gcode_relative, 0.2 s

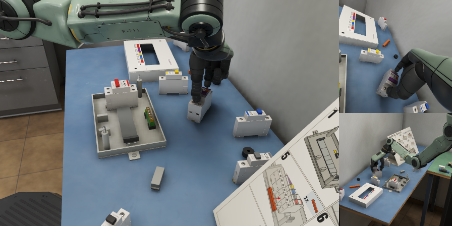R 371 -544 77, 1 0 -100, 100 2 1, 36, tips 19 18 148, 20 94 150, 8 52 89, -13 49 79. Base. Camera -196 -732 451, 71 35 -61, 46 -89 3

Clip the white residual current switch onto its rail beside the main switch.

G91 G1 X-0.2 Y-0.6 Z-4.4 A0.0 B0.0 C0.0 S29.9
M100 (thumb) 0.1 2.0 0.0
M100 (index) 0.0 -3.3 0.0
